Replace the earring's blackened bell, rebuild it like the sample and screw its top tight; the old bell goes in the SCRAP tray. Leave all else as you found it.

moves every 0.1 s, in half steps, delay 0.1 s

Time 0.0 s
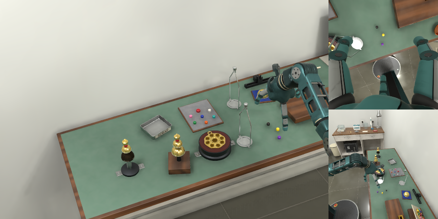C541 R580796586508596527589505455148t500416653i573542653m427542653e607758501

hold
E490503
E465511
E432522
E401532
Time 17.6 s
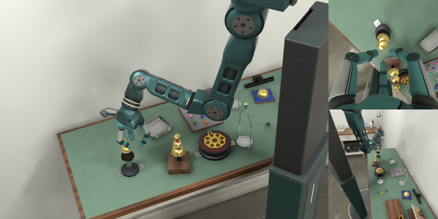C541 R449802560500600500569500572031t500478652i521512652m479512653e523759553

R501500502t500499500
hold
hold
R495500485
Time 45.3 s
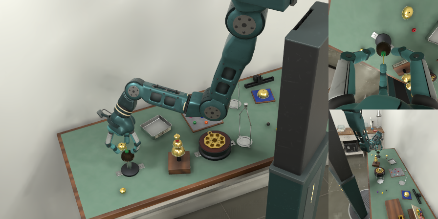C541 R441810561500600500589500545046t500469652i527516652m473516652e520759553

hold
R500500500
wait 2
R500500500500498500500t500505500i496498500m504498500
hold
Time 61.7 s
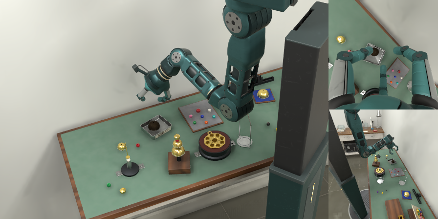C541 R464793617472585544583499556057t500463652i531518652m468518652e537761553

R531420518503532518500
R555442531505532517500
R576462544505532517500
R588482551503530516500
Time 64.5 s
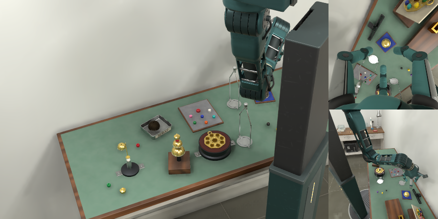C541 R577795656504598518538515409057t500463652i531518652m468518652e554757572

R501598502481530506500
R501588502483526505500
R499574502489518503500
R498554501495510504500
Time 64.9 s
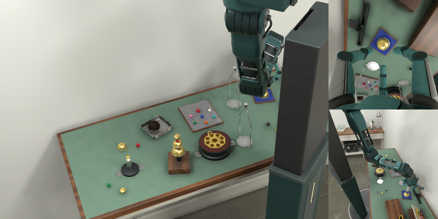C541 R577817656501600502517502401057t500463652i531518652m468518652e554756576

R499538498
R501518498
hold
R500500500
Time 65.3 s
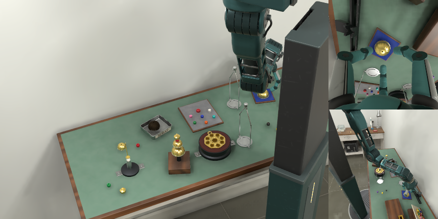C541 R577826655500600499513499401057t500463652i531518652m468518652e555755578

hold
hold
hold
R501512504t500497500i503502500m497502500
R502524506
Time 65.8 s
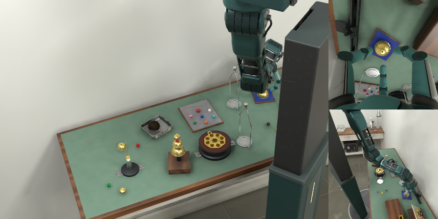C541 R577826656500600500513500401057t500463652i531518652m468518652e555755578

R501528504
R501528504
R501526502
R502520499
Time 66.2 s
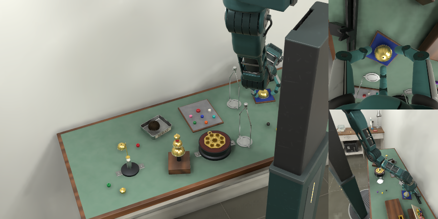C541 R577832657500600500513500401063t500460652i534520652m465520652e556754581

R501512498
hold
hold
hold
R498500501t500505500i496498500m504498500
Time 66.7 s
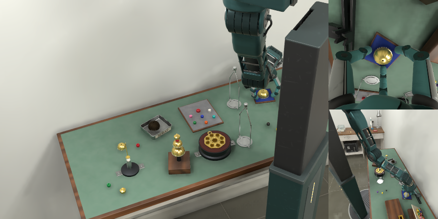C541 R578834657500600500513500401063t500460652i534520652m465520652e557753582

hold
Rt500505500m504498500
R500500500t500505500i496498500m504498500
Rt500505500i496498500m504498500
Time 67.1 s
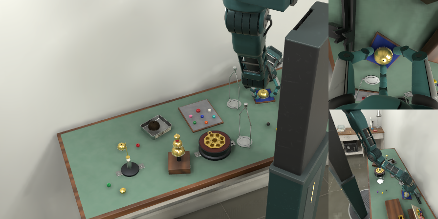C541 R577834657500600500513500401054t500466652i531518652m469518652e556753582

Rt500505500m504498500
Rt500505500i496498500m504498500
Rt500505500i496498500m504498500
Rt500505500m504498500
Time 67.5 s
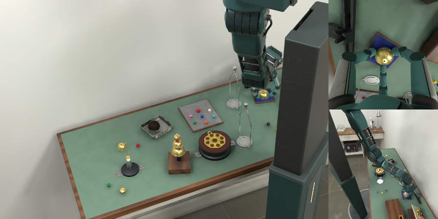C541 R577834657500600500513500401044t500471652i527516652m473516652e556753582

Rt500502499i498499499m502499499
Rt500505498i493496498m507496498
Rt500508496i489494495m511494495
Rt500509496i488493495m512493495
Rt500508497
Ri489494496
R500498500
R500492500
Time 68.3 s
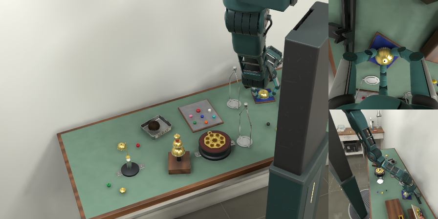C541 R577834657500600500513500401040t500473652i526515652m475515652e556753582

R500482500
R500466500500496500500
R500448500499492498500
R500424500499486498500
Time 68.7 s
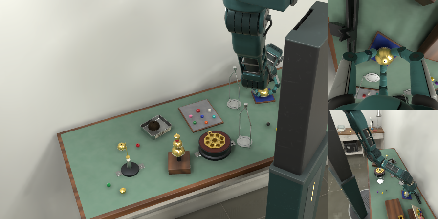C541 R577831657500600500513500401040t500473652i526515652m475515652e556754581

R500406500500482500500
R502396499500478500500
R500392500498478501500
R498388501499478502500
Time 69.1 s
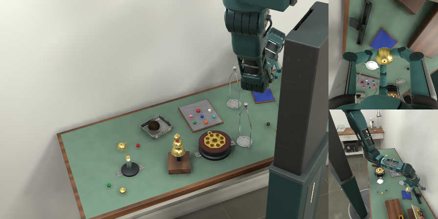C541 R577811657501600501526500404040t500473652i526515652m475515652e556755579

R491390498499476502500
R473396494498474501500
R452408487498472501500
R426432483498470501500
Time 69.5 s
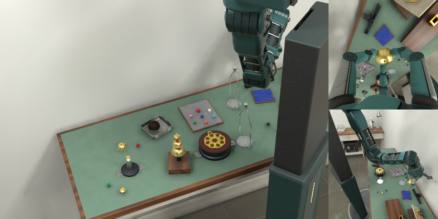C541 R576791656500600500541500409040t500473652i526515652m475515652e558753582

R406458478498472501500
R394480474498474501500
R393494472500476500500
R394500467501478502500
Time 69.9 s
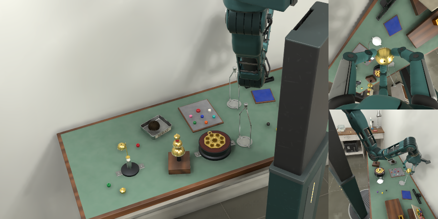C541 R556778651501600500561499421040t500473652i526515652m475515652e552754582

R395500465499478502500
R397500462499478502500
R398500460500478500500
R398500454500478500500
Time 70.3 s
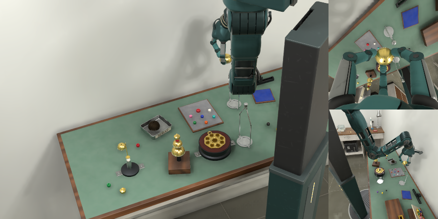C541 R536777645501600500572500430040t500473652i526515652m475515652e544756577

R401500449499478502500
R406502445499478502500
R407500442501478502500
R409500440500478500500
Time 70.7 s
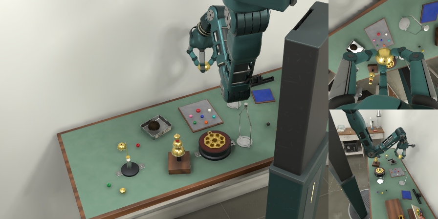C541 R512778633501600500584499445040t500473652i526515652m475515652e537758570

R409500440498476501500
R409500435499474502500
R413500434499470502500
R415500432498468501500m511495496
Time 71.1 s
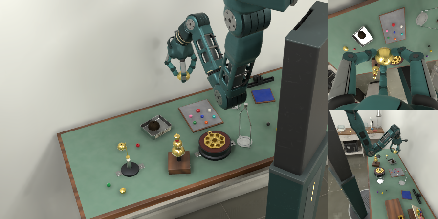C541 R495778621501600500591499459040t500473652i526515652m475515652e533759565

R416500429498468501500
R419498426501468502500
R420498424501468502500
R424500421499466502500
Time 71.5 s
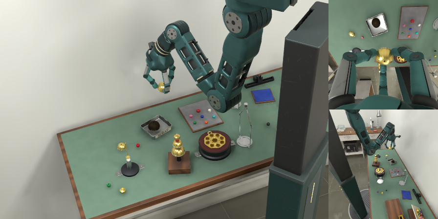C541 R474778604501600501599499484040t500473652i526515652m475515652e528759562

R427500418498466501500
R430500415498466501500
R434500413499468502500
R436502413499466502500m511495496
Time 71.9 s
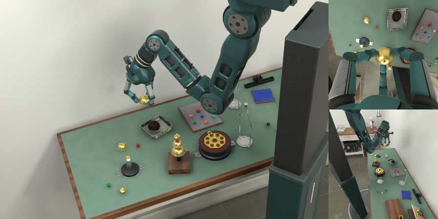C541 R458778586501600501600499510040t500473652i526515652m475515652e521758560

R438506414498466501500m511495496
R446512424498466501500m511495496
R456524438498468501500m511495496
R471548459501472502500m511495496
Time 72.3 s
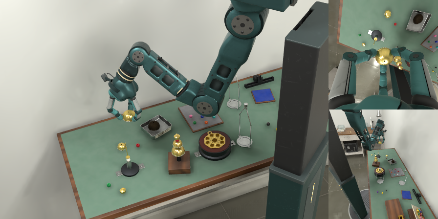C541 R445779568501600500594499534040t500473652i526515652m475515652e514756556

R484566476501476502500m511495496
R495562489498482501500m511495496
R499550498498488501500m511495496
R501538502m511495496
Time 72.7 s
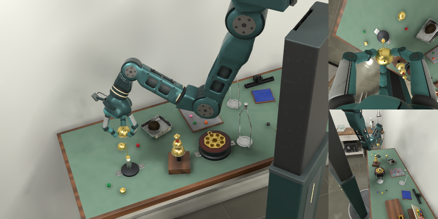C541 R441791561501600500586499551040t500473652i526515652m475515652e515757554

R501530502m511495496
R501516502m511495496
Rm511495496
R500500500m511495496
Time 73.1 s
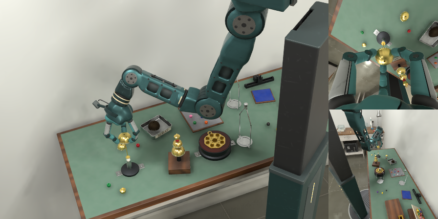C541 R441797562501600500585499553040t500473652i526515652m475515652e517757554

Rm511495496
Rm511495496
Rm512495496
Rm512495496
Rm512495496
R500500500m512495496
R499508498m512496496
R499518498m512496496
R499518498m512496496
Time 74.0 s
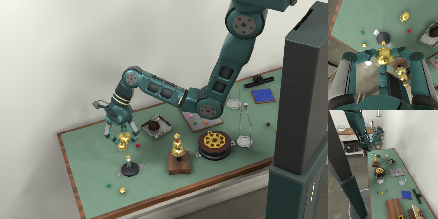C541 R440798561500600500585500553040t500473652i526515652m475515652e517758554

R499514498m512496496
R499512498i488493496m512496496
R500514500m512496496
R500520500m512496496
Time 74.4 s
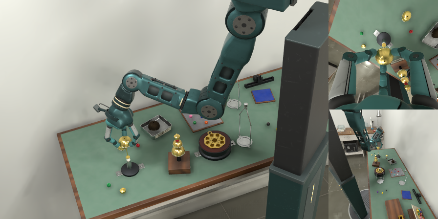C541 R440802561500600500585500553040t500473652i526515652m475515652e518758554

R500528500m512496496
R500530500m512496496
R500530500m512496496
R500532500m512496496
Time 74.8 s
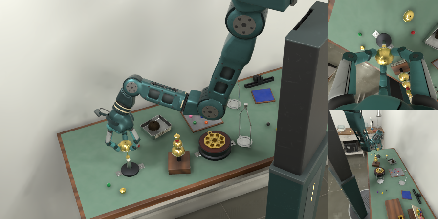C541 R440807561500600500585500553040t500473652i526515652m475515652e518758554

R502532499t500507498m512496496
R502530499m512496496
R500530500m512496496
R500528500m512496496
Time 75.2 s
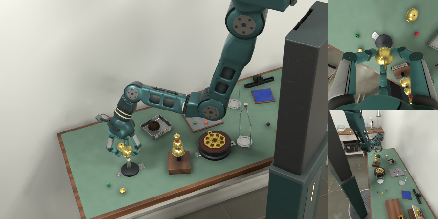C541 R440814561501600500585500553040t500473652i526515652m475515652e519758553

R500524500m512496496
R500514500m512496496
Rm512496496
Rm512496496
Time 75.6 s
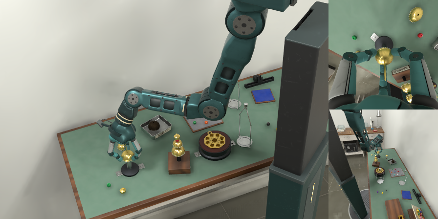C541 R440819561501600500585500553040t500473652i526515652m475515652e519758553

Rm512496496
Rt500506498i491495496m509497497
Rt500502499i497498499m503499499
R500500500500498500500t500499500i501500500m499500500
Rt500498500i501501500m499501500
R500500500500500500500t500498500i501501500m498501500
Rt500498500i502501500m498501500
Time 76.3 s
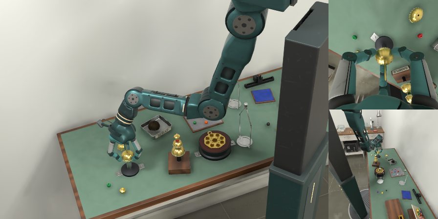C541 R440819561500600500585500553045t500471652i527516652m473516652e519758553

R500496500t500493500i505503500m495503500
R500484500t500492500i506503500m495503500
R500470500t500493500i504502500
R501456502
R501444502
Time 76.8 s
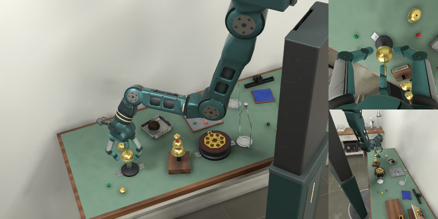C541 R440815561500600500585500553057t500463652i533519652m468518652e519758553

R500438500
R499438498
R491440492
R482446482500498500500
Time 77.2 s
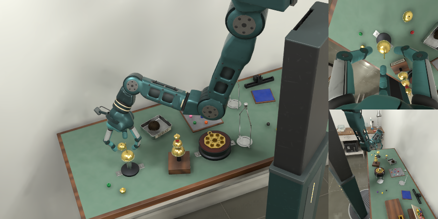C541 R440803561500600500585500553059t500462652i533519652m467519652e518758554

R461464462500494500500
R441488443499490498500
R432512435500488500500
R438536439500490500500
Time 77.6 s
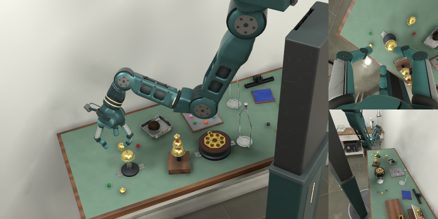C541 R433795553500600500582500557059t500462652i533519652m467519652e510755553

R456564457500490500500
R476584476499490502500
R491594492499490502500
R500594500499492502500
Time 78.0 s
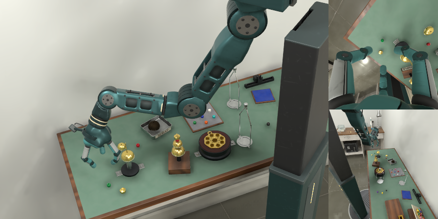C541 R423807543501600500578499563059t500462652i533519652m467519652e502752550

R501582502501494502500
R502566501
R500546500
R500532500
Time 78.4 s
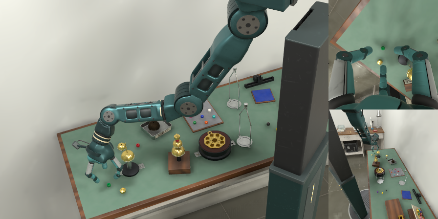C541 R422823543501600501575499566059t500462652i533519652m467519652e499750550

R500516500
hold
hold
hold
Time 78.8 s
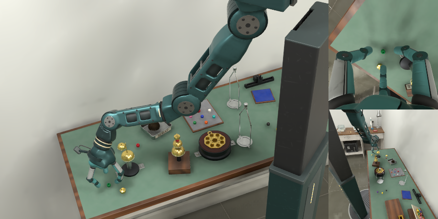C541 R422829543500600501575500566059t500462652i533519652m467519652e498749550

hold
R500512500t500505500i495497500m504498500
R500522500t500511500i491495500m509495500
R500524500t500512500i490494500m510494500
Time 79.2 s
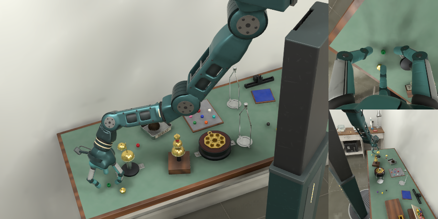C541 R422831543500600501575500566055t500465652i531518652m469518652e497749550

R499522498t500510500i491495500m510494500
R501522498t500503499i496498499m504498499
R500518500t500501500i499499500m501500500
Ri499499500m501500500
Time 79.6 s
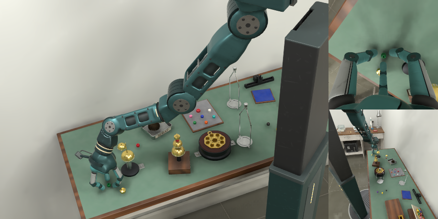C541 R422836543500600501575500566033t500475652i522512652m479512652e494747550

Rt500504499i495497498m505497498
R500500500t500501500i499499500m501499500
Rt500501500i499499500m501499500
Rt500500501m499501501
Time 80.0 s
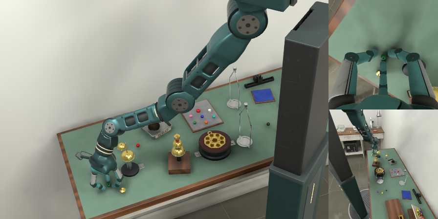C541 R422836543500600501575500566029t500477652i520511652m480511651e493746551

R500500500500498500500t500503501i497498501m502499501
Rt500504501m503498501
Rt500505500i496498500
Rt500506500i495497500m504498500
Rt500506500m505497500
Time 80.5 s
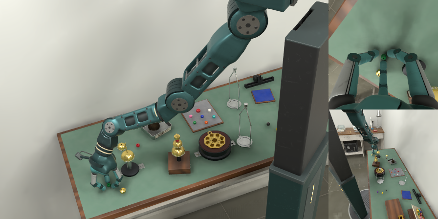C541 R422836543500600500574500567023t500480653i517510653m482510653e493746551

Rt500505500i496498500
Rt500506500i495497500m505497500
Rt500506500m505497500
Rt500501500i499500500m503498500
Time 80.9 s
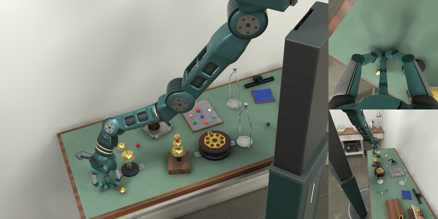C541 R422836543500600500574500567012t500487653i513507653m487508653e493746551

Rt500503498i495497497m505497497
Rt500505496i493496495m507496495
R500502500
hold
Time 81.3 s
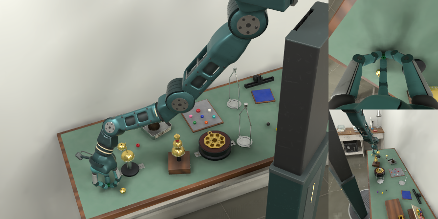C541 R423836543500600500574500567010t500488653i512507653m488507653e493746551

R500498500m506497497
R500492500
R500482500
R500466500
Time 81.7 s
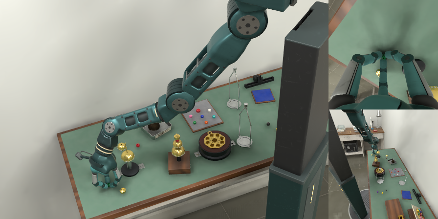C541 R422836543500600501574500567009t500488652i511507652m488507652e494746551

R500448500
R500424500
R500406500
R503396503
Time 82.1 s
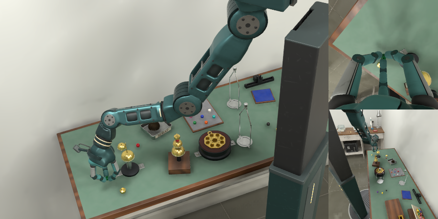C541 R422824543500600500574500567009t500488652i511507652m488507652e500750550

R507392508
R519400521
R537414539
R554446555
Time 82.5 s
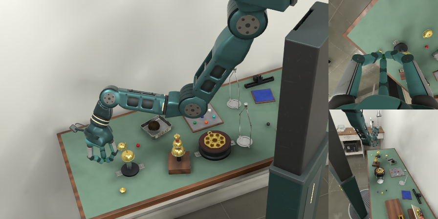C541 R424802545499600501574500567009t500488652i511507652m488507652e503752551

R561476563
R555498557499500498500
R542506542
R527512527
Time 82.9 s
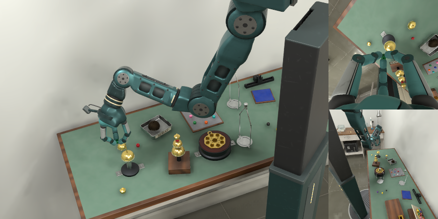C541 R435795556499600500574500567009t500488652i511507652m488507652e511756554

R516514518
R507510508
R503504503
hold
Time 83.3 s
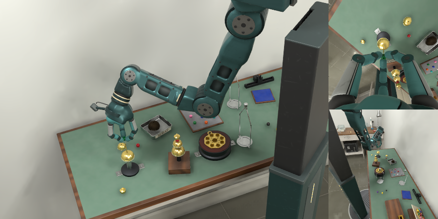C541 R441797561500600500574500567009t500488652i511507652m488507652e515757555

R500500500
hold
hold
hold
R500510500
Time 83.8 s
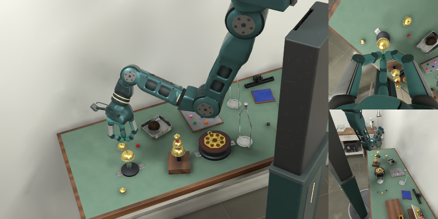C541 R441797561500600500574500567009t500488652i511507652m488507652e515757555

R500518500
R500520500
R499516498
R499514498
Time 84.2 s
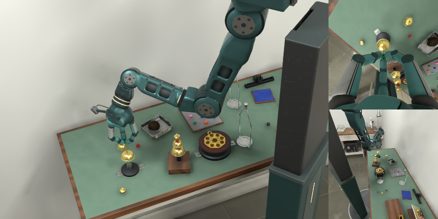C541 R441801561500600500574500567009t500488652i511507652m488507652e515757555

R500516500
R500522500
R500528500
R500532500
